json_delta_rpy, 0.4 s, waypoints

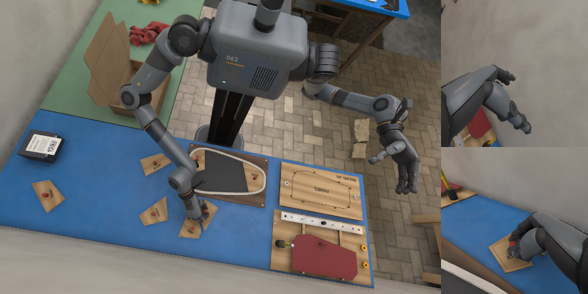R 535 -41 27, -8 50 -86, 99 17 0, 9, tips 16 33 124, 25 59 125, 6 58 124, -13 40 62. L 393 426 490, 85 -52 -11, -52 -85 2, 96, tips 17 13 122, 29 -106 123, 6 -107 125, -18 -107 121. Base. Camera 625 -86 992, -39 6 -92, -16 98 13

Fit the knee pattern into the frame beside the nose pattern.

{"right": {"position": {"x": -5.7, "y": 1.8, "z": 35.0}, "rotation": {"roll": -0.1, "pitch": 0.2, "yaw": -1.0}, "grip": 0.00, "thumb": {"thumb_x": 1.0, "thumb_y": 7.4, "thumb_z": -2.0}, "index": {"index_x": 0.0, "index_y": -4.0, "index_z": -2.0}, "middle": {"middle_x": 0.0, "middle_y": -1.6, "middle_z": -0.6}, "ring": {"ring_x": 0.0, "ring_y": 1.0, "ring_z": -2.4}}, "left": {"position": {"x": 0.8, "y": 0.2, "z": -0.2}}}
